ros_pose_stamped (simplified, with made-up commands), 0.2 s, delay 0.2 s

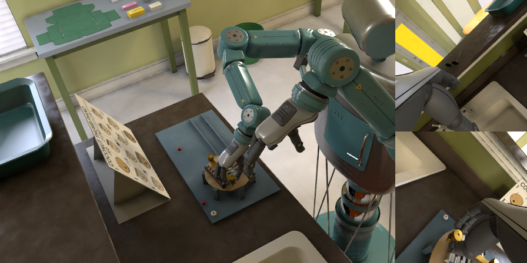R 509 -80 115, 1 -1 -100, 100 1 1, 26, tips 15 26 124, 24 67 126, 6 68 125. L 563 240 525, 0 0 -100, -100 0 0, 96, tips 15 12 123, 21 -106 124, 4 -106 125. Base. Camera 876 701 1137, -25 -69 -68, -89 44 -13
right_pose: {position: {x: 0.5090, y: -0.0796, z: 0.1151}, orientation: {x: 0.705, y: 0.710, z: -0.002, w: 0.006}}
right_gripper: {position: 0.0263}
right_thumb: {thumb_x: 0.0151, thumb_y: 0.0263, thumb_z: 0.1241}
right_index: {index_x: 0.0237, index_y: 0.0673, index_z: 0.1257}
right_middle: {middle_x: 0.0063, middle_y: 0.0679, middle_z: 0.1249}
left_pose: {position: {x: 0.5635, y: 0.2398, z: 0.5248}, orientation: {x: 0.707, y: -0.707, z: 0.000, w: 0.001}}
left_gripper: {position: 0.0960}
left_thumb: {thumb_x: 0.0152, thumb_y: 0.0120, thumb_z: 0.1231}
left_index: {index_x: 0.0212, index_y: -0.1056, index_z: 0.1242}
left_middle: {middle_x: 0.0041, middle_y: -0.1062, middle_z: 0.1253}
base: {forward: 0.0000, left: 0.0000, turn_left: 0.000}

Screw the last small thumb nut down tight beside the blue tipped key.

right_pose: {position: {x: 0.5087, y: -0.0804, z: 0.1141}, orientation: {x: 0.403, y: 0.915, z: -0.003, w: 0.000}}
right_gripper: {position: 0.0261}
right_thumb: {thumb_x: 0.0146, thumb_y: 0.0256, thumb_z: 0.1239}
right_index: {index_x: 0.0237, index_y: 0.0681, index_z: 0.1259}
right_middle: {middle_x: 0.0063, middle_y: 0.0677, middle_z: 0.1248}
left_pose: {position: {x: 0.5640, y: 0.2398, z: 0.5245}, orientation: {x: 0.707, y: -0.707, z: 0.000, w: 0.001}}
base: {forward: -0.0001, left: -0.0002, turn_left: 0.000}
